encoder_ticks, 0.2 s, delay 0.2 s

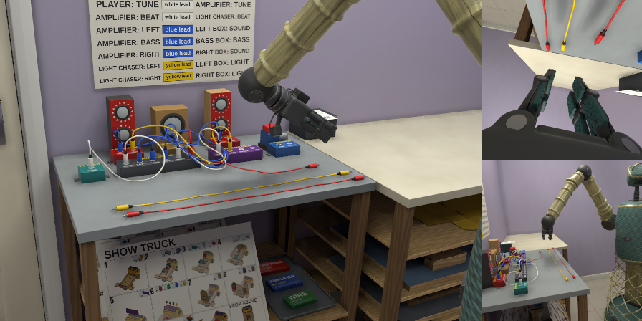R joints 144 3 -4 101 -47 -83 -31, 646 -445 134, -48 -69 -54, 79 -61 7, 34. Torso joints 525. Base. Camera 131 739 503, 51 -79 -34, -83 -55 3
3683,2084,1998,3197,1511,1102,1690,34,525,0,0,2048

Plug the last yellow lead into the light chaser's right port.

3635,2089,1983,3243,1454,1144,1699,34,526,0,0,2048
